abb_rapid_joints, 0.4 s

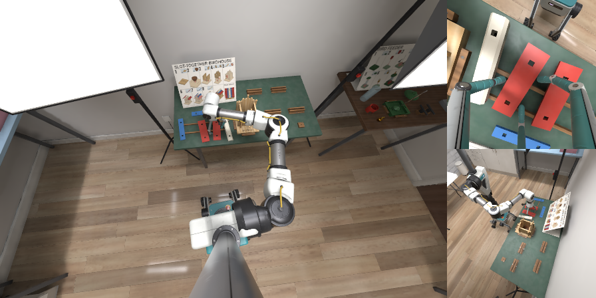R joints 88 26 -91 91 84 -86 -16, 642 -70 21, -1 -1 -100, 15 99 -1, 81, tips 0 -47 199, 41 23 199, -41 23 200. Torso joints 299. Base. Camera 101 -18 998, 35 -7 -93, -21 -98 0
MoveAbsJ [87.6,26.4,-91.1,90.9,83.7,-86.5,-16.4], vmax, fine, tool0;
g_MoveTo 81.4;
Set_thumb [0.0,-47.1,199.3];
Set_index [41.0,23.5,199.3];
Set_middle [-40.6,23.4,199.6];
Set_torso [298.6];
Set_base [0.0,0.0,0.0];

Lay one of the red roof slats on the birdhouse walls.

MoveAbsJ [87.3,26.2,-91.3,90.7,83.3,-86.2,-16.4], vmax, fine, tool0;
g_MoveTo 80.5;
Set_thumb [0.0,-44.8,199.3];
Set_index [39.2,22.5,199.3];
Set_middle [-38.7,22.0,199.6];
Set_base [0.0,0.1,0.0];
